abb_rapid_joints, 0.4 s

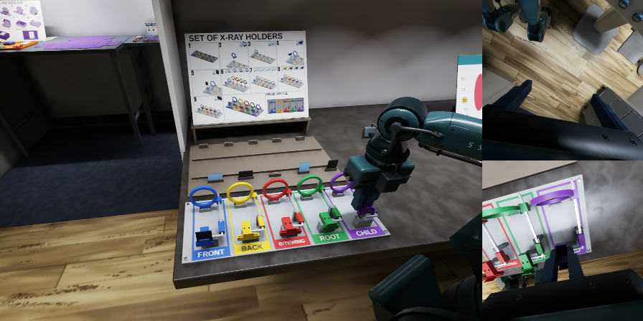R joints 99 104 -100 124 -93 90 41, 286 -451 75, 1 0 -100, -35 -94 0, 17. L joints 24 112 -3 125 120 -96 31, 284 379 242, 0 0 -100, 0 100 0, 110. Torso joints 275. Base. Head -29 37. Camera 105 -42 463, 70 -39 -60, -48 -87 0
T_ROB_R: MoveAbsJ [98.9,104.0,-100.0,123.9,-93.0,89.6,40.7], vmax, fine, tool0;
T_ROB_R: g_MoveTo 16.9;
T_ROB_L: MoveAbsJ [24.4,112.4,-3.4,124.7,119.7,-95.7,30.8], vmax, fine, tool0;
T_ROB_L: g_MoveTo 110.0;
Set_torso [275.5];
Set_base [0.0,0.0,0.0];
Set_head [-29.0,37.1];

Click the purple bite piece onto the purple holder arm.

T_ROB_R: MoveAbsJ [97.8,106.5,-100.4,125.8,-93.8,88.7,40.2], vmax, fine, tool0;
T_ROB_R: g_MoveTo 0.0;
Set_base [0.1,-0.1,0.0];
Set_head [-28.9,37.1];
